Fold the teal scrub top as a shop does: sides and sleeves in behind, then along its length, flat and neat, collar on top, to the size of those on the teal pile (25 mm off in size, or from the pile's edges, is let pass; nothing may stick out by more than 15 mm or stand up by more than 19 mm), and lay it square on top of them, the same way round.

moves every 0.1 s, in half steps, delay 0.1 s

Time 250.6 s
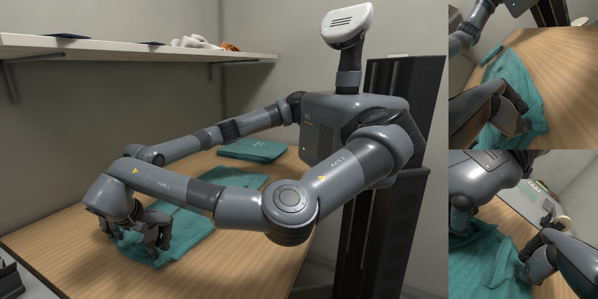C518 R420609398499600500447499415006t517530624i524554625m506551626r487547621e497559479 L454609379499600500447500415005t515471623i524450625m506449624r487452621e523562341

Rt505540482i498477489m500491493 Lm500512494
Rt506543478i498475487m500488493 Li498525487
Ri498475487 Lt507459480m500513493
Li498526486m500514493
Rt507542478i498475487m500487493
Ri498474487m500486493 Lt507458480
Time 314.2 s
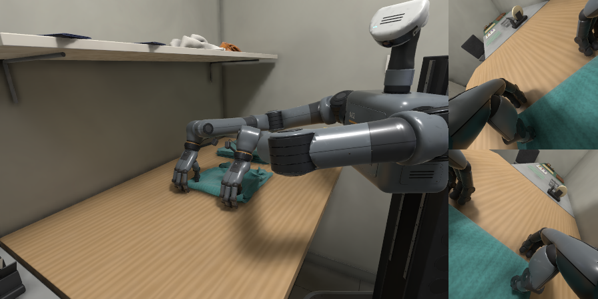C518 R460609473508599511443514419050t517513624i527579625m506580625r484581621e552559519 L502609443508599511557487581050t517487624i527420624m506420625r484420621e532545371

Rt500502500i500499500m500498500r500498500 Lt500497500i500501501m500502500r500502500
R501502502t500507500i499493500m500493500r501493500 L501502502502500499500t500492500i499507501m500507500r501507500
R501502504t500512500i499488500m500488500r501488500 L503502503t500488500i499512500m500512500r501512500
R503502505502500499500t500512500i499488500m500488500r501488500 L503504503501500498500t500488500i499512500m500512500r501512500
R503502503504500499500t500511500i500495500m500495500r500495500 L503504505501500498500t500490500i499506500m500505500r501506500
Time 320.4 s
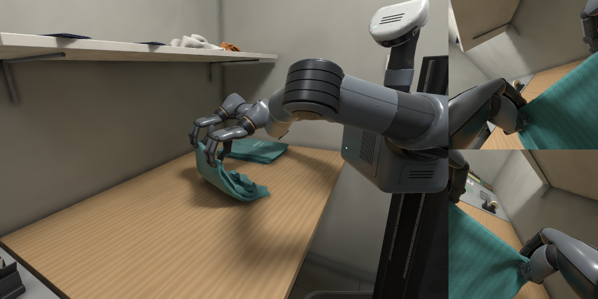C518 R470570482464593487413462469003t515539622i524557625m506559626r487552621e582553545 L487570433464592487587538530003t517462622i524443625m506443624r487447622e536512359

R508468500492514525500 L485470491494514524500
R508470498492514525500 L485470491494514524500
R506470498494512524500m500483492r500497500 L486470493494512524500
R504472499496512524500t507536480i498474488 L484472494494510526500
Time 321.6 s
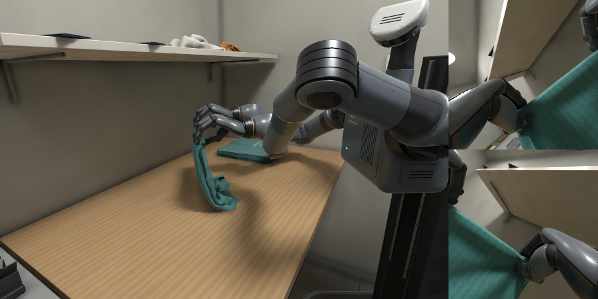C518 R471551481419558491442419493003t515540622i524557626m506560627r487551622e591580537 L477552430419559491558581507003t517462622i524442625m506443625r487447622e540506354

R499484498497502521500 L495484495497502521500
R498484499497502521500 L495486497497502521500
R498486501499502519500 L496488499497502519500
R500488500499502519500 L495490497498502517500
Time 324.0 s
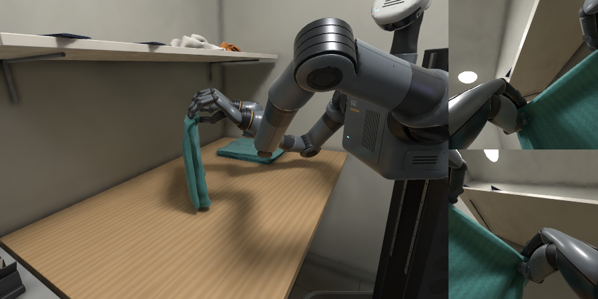C518 R470532481406532492468405497002t515540622i524557626m506560627r487551622e591587519 L475532429406532492532595503003t517461622i524442625m506443625r487447622e539497355

R500458500e499460498 L500458500e500460500
R502460499e501462498 L502460499e500460500
R502458499e501462498 L502460499e500460500
R502464499e503464495 L502466499e499462502
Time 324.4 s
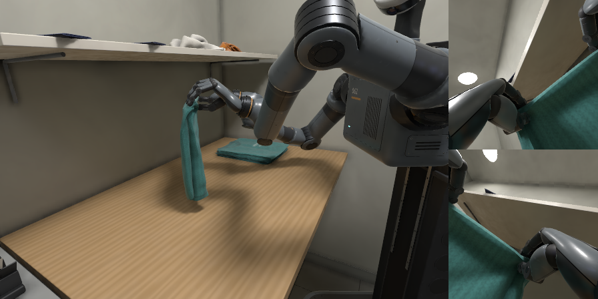C518 R470523481406532492468405497002t515540622i524557626m506560627r487551622e591578519 L475523429406532492532595503003t517461622i524442625m506443625r487447622e538488355

R500476500e508472490 L499478498e497470505
Re506490492
L500498500
hold
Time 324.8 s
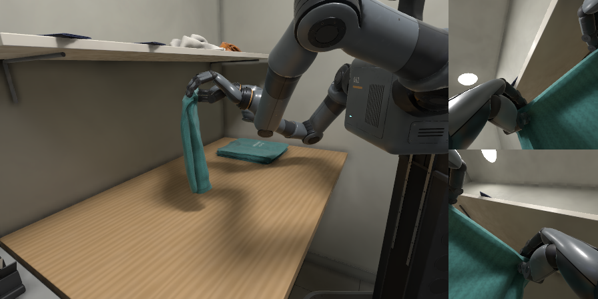C518 R470518480406532492468405497002t515540622i524557626m506560627r487551622e592572518 L475518429406532492532595503003t517461622i524442625m506443625r487447622e538482356

hold
hold
hold
hold
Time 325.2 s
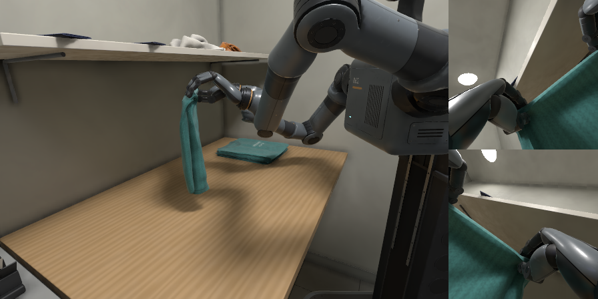C518 R470518481406532492468405497002t515540622i524557626m506560627r487551622e592572518 L475518429406532492532595503003t517461622i524442625m506443625r487447622e538483356

hold
hold
hold
hold
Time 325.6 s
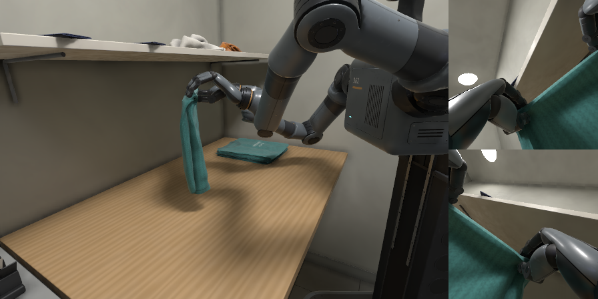C518 R470518481406532492468405497002t515540622i524557626m506560627r487551622e592572518 L475518429406532492532595503003t517461622i524442625m506443625r487447622e538483356

hold
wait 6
Le496518491
Le489552472
L500502500e486576462
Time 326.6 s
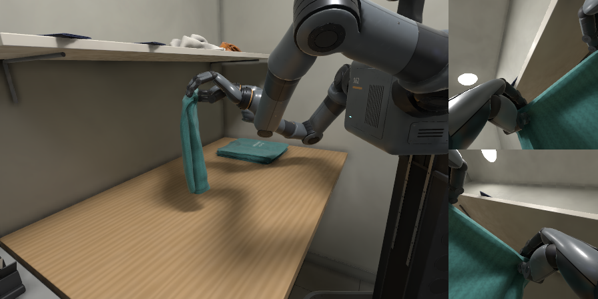C518 R470518481406532492468405497002t515540622i524557626m506560627r487551622e592572518 L475518430406532492532595503003t517461622i524442625m506443625r487447622e538484355

Le489586466
Le494590469
Le498590469
Re499502498 Le504592476
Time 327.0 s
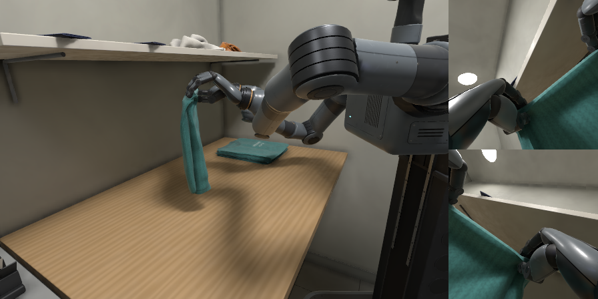C518 R470518481406533492468405497002t515540622i524557626m506560627r487551622e592572518 L475518430406533491533594503003t517461622i524442625m506443625r487447622e535502348

Le508592483
Le512594491
Le517594495
Le523596500
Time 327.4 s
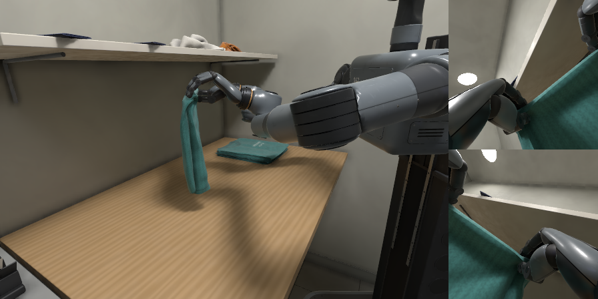C518 R470518481406533492468405497002t515540622i524557626m506560627r487551622e592572518 L475518429406533491533594503002t517461622i524442625m506443625r487447622e537521344

R502498501 L502500499e527594507
Le531592515
Le537592521
Le543590530
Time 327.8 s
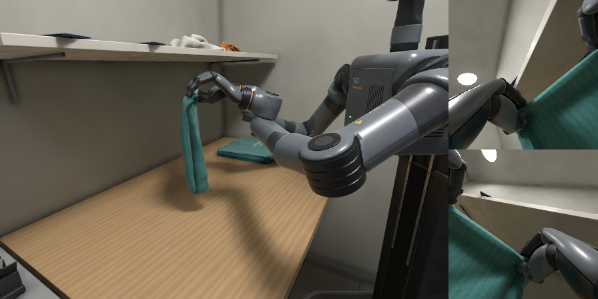C518 R470518481406533492468405497002t515540622i524557626m506560627r487551622e592572518 L475518429406533491532595503002t517461622i524442625m506443625r487447622e542542346

Le547588537
L502500501e553582544
Le543560536
L500500500
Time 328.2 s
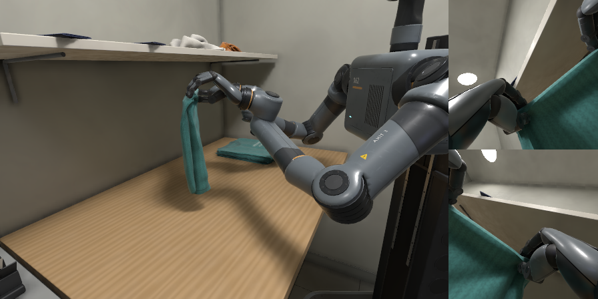C518 R470518481406532492468405497002t515540622i524557626m506560627r487551622e592572518 L475518429406533491533595503002t517461622i524442625m506443625r487447622e552561354

hold
hold
hold
hold
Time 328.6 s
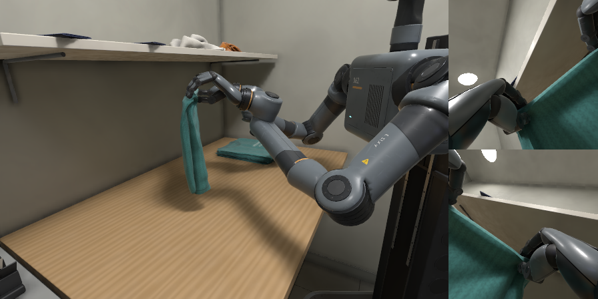C518 R470518481406533492468405497002t515540622i524557626m506560627r487551622e592572518 L475518429406532491532595503002t517461622i524442625m506443625r487447622e555564356

R496496501500498506500 L498496501499500504500
R490492501499496511500 L493494498498498509500
R485490500498496515500 L487492497499498513500
R483488498498498517500 L485490498498500517500
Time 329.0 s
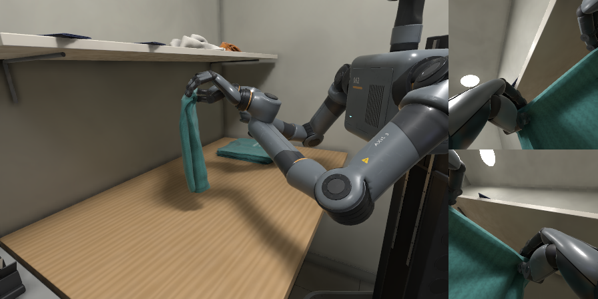C518 R469517481404528490473404497002t515540622i524557626m506560627r487551622e591574515 L474517429404528490528596503002t517461622i524442625m506443625r487447622e554563356

R481488499498500517500 L485488498498500517500
R483488498498500517500 L484488496498498517500
R485490500500498515500 L487490497500498515500
R487494499499498511500 L491492498499500513500
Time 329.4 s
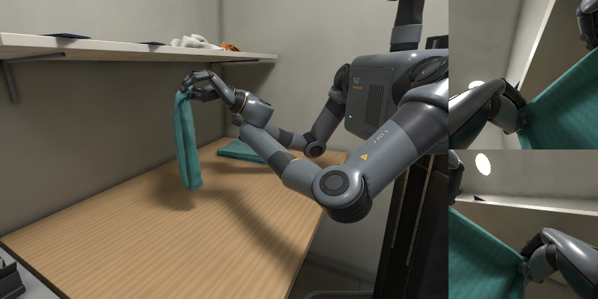C518 R465514480402516489484401498002t515540622i524558626m506560627r487551622e588581497 L470515429402516489516599502002t517461622i524442625m506443625r487447622e553561355

L496494499
hold
R502498501501500502500
hold
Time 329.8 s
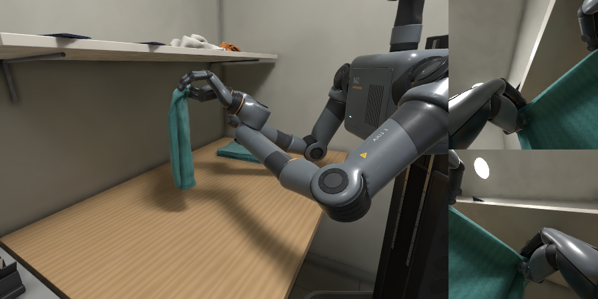C518 R463514480401512488488401498002t515540622i524558626m506560627r487551622e586581489 L469514429401512489512599501002t517461622i524442625m506443625r487447622e552560354

hold
hold
hold
hold
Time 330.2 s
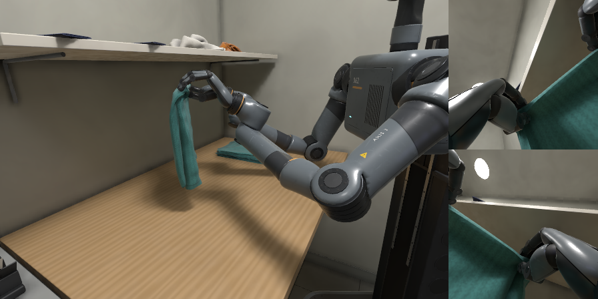C518 R463514480401512489488401498002t515540622i524558626m506560627r487551622e586582489 L469514429401512489512599501002t517461622i524442625m506443625r487447622e552560354

hold
hold
B500500499
B501500493
